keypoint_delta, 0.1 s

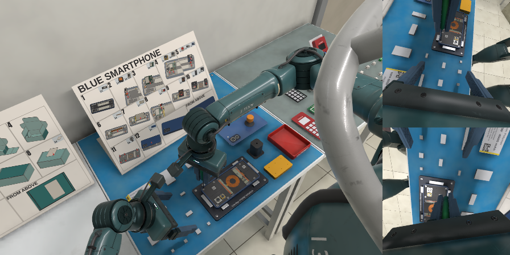R -10 638 387, 0 100 0, -85 0 53, 12. L -75 659 301, 52 76 38, 59 0 -81, 100. Base. Camera 1525, -5 75 66, 100 7 0

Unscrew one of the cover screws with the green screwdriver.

R500504500490500506511501495 L500500500 B500500500
